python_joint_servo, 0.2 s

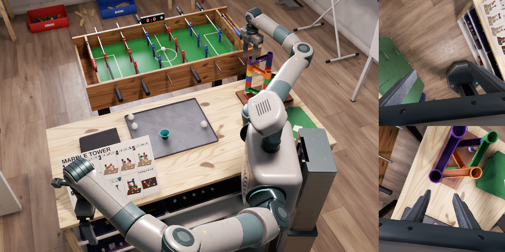R joints 79 129 -74 80 -85 98 92, 33 -865 321, -1 -1 -100, -65 76 0, 54. L joints 130 36 -113 81 121 -98 40, 628 272 501, 0 0 -100, 0 -100 0, 128. Torso joints 736. Base. Camera 295 916 1610, 3 -70 -72, -100 -3 -2
right.servo_j([1.374, 2.247, -1.288, 1.392, -1.486, 1.714, 1.607])
right.gripper.move(0.054)
left.servo_j([2.277, 0.626, -1.975, 1.409, 2.113, -1.706, 0.704])
left.gripper.move(0.128)
torso.move(0.736)
base.move(0.000, 0.000, 0.000)

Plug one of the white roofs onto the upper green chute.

right.servo_j([1.436, 2.250, -1.372, 1.635, -1.476, 1.655, 1.558])
left.servo_j([2.278, 0.625, -1.975, 1.406, 2.115, -1.708, 0.704])
torso.move(0.734)
